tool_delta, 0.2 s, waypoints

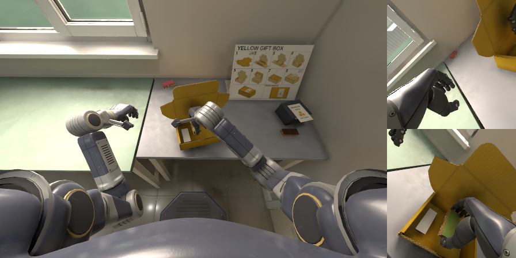R 6 536 353, 1 100 -1, -26 1 97, 71, tips 14 4 124, 21 90 125, 4 90 125, -13 87 121, -27 87 109. L -280 518 367, 3 99 16, -17 17 -97, 32, tips 14 -24 124, 21 -70 125, 4 -71 125, -13 -71 122, -28 -73 109. Base. Head 0 58. Camera 645, 0 85 53, 100 0 0

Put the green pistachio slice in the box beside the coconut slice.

R508502500500501500499t500501500i500500500m500499500r500500500l500500500 L500500500500500500501t500500500i500500500m500500500r500500500l500500500 B500500500
